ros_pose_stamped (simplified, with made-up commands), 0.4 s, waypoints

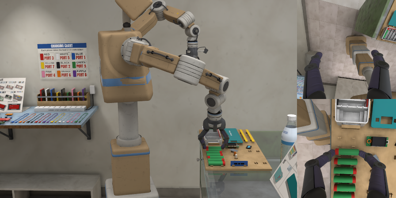R 336 -319 32, 7 29 -95, 97 -23 0, 60, tips 0 -38 146, 0 39 147. L 396 217 267, 0 0 -100, 0 -100 0, 126, tips 0 75 146, 0 -74 147. Base. Camera -163 -1765 580, 15 97 -22, 99 -16 -3
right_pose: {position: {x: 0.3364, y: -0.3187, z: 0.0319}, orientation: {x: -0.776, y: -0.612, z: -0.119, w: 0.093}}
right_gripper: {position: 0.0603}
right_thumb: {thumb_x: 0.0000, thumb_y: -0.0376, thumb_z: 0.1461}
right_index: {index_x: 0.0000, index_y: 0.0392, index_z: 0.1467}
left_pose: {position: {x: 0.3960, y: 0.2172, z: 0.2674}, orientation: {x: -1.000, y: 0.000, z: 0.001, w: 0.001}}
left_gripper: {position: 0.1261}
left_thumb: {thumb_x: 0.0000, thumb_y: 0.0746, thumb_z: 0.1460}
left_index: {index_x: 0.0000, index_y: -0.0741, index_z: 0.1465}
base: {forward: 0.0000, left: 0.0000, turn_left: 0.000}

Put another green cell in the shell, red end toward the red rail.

right_pose: {position: {x: 0.3368, y: -0.3180, z: 0.0403}, orientation: {x: -0.778, y: -0.610, z: -0.121, w: 0.092}}
right_gripper: {position: 0.0453}
right_thumb: {thumb_x: 0.0000, thumb_y: -0.0266, thumb_z: 0.1441}
right_index: {index_x: 0.0000, index_y: 0.0222, index_z: 0.1437}
left_pose: {position: {x: 0.3959, y: 0.2176, z: 0.2674}, orientation: {x: -1.000, y: 0.000, z: 0.000, w: 0.001}}
base: {forward: 0.0005, left: 0.0002, turn_left: 0.001}
